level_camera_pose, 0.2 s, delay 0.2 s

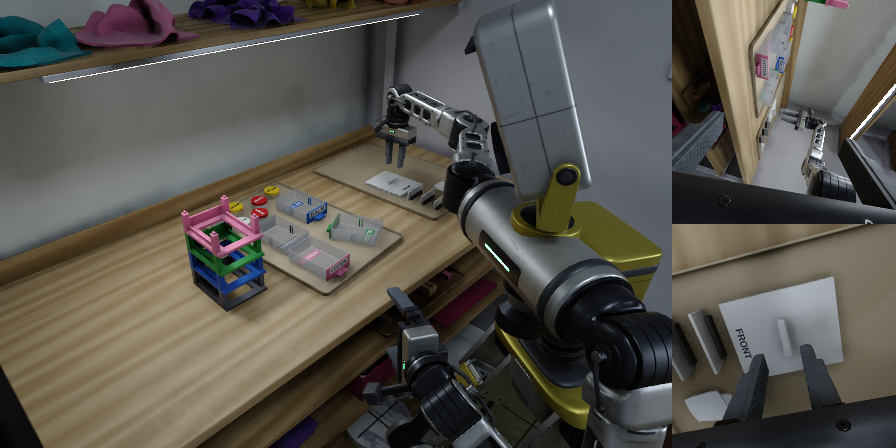R 187 652 1410, 0 100 0, -76 0 65, 32. L 105 592 628, -25 17 95, -4 -99 17, 110. Base. Camera 738, 0 53 85, 100 -1 0
R547663603500600500424500565032 L526648407475517595496401517110 B500500500

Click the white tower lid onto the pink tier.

R547671603500600500424500565032
